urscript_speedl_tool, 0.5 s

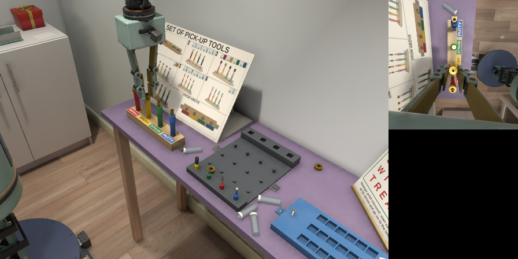R -151 505 892, 0 100 0, -81 0 -58, 24. Camera 637, 1 59 80, 100 -1 0

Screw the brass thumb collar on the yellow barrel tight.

speedl(in_tool([-0.001, 0.000, 0.001, -0.01, 0.01, 1.54]), a=5)
rq_move(255)
